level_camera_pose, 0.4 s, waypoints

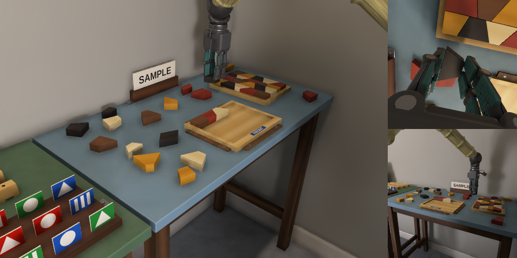R 90 449 1237, -1 100 1, 73 1 -69, 35. Camera 530, 2 48 88, 100 -4 0
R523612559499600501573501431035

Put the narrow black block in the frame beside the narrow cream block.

R529613533500600500575500433028
